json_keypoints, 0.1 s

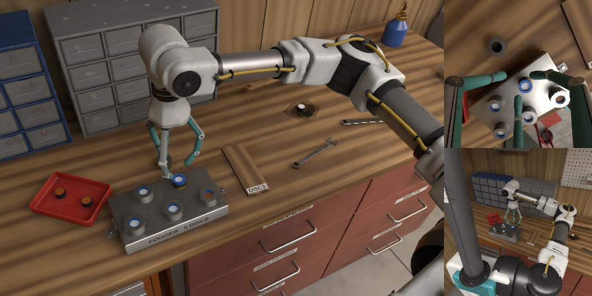R 578 63 82, 0 0 -100, -97 -26 0, 48, tips 0 -30 199, 26 15 200, -26 15 199. Camera 64 313 725, 56 -42 -72, -57 -82 4
{"arm": {"points": [577.9, 62.1, 201.8, 610.4, 71.5, 81.8, 544.9, 53.8, 81.9], "thumb": [0.0, -30.4, 199.5], "index": [26.2, 15.1, 199.7], "middle": [-26.1, 15.4, 199.4]}}

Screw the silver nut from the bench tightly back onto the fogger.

{"arm": {"points": [626.9, 55.3, 202.7, 659.3, 64.8, 82.7, 593.8, 46.7, 82.8], "thumb": [0.0, -30.5, 199.4], "index": [26.4, 15.1, 199.6], "middle": [-26.2, 15.7, 199.3]}}
